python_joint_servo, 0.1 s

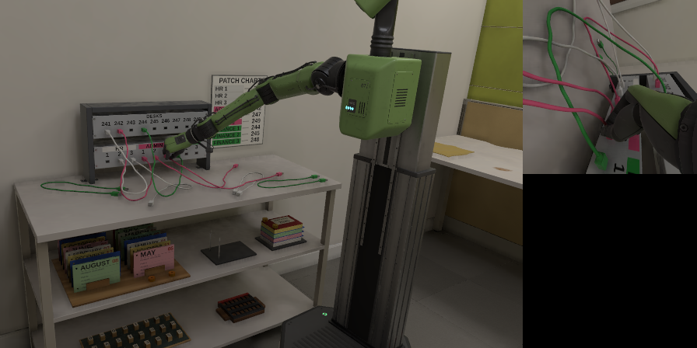R joints -31 74 70 -20 42, 348 -756 840, -5 -72 -69, 100 -9 2, 0, tips 18 36 125, 16 52 126, 6 45 63, -10 43 56. Torso joints 692. Base. Camera 1210 853 1352, -62 -73 -30, -77 63 7
arm.servo_j([-0.536, 1.299, 1.213, -0.353, 0.730])
arm.gripper.move(0.000)
arm.move_thumb(0.018, 0.036, 0.125)
arm.move_index(0.016, 0.052, 0.126)
arm.move_middle(0.006, 0.045, 0.063)
arm.move_ring(-0.010, 0.043, 0.056)
torso.move(0.692)
base.move(0.000, 0.000, 0.000)

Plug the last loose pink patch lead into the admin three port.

arm.servo_j([-0.506, 1.280, 1.154, -0.320, 0.687])
arm.move_thumb(0.017, 0.056, 0.118)
arm.move_index(0.020, 0.034, 0.118)
base.move(0.000, 0.000, 0.001)
